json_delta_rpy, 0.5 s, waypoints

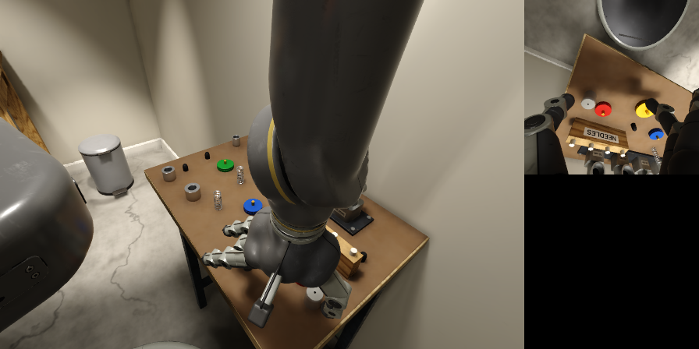R 326 -188 72, 14 8 -99, -13 99 6, 120, tips 0 -75 176, 30 125 157, 0 69 178, -30 125 157. Camera 118 -279 458, 65 45 -61, 58 -81 3

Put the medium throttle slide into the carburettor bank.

{"arm": {"position": {"x": 11.9, "y": -18.5, "z": 0.5}, "rotation": {"roll": 1.9, "pitch": -14.7, "yaw": 11.3}, "grip": 0.57, "thumb": {"thumb_x": 0.0, "thumb_y": 13.6, "thumb_z": -0.7}, "index": {"index_x": 0.0, "index_y": -0.4, "index_z": -0.1}, "middle": {"middle_x": 0.0, "middle_y": -22.4, "middle_z": -0.1}, "ring": {"ring_x": 0.0, "ring_y": 0.3, "ring_z": -0.2}}}
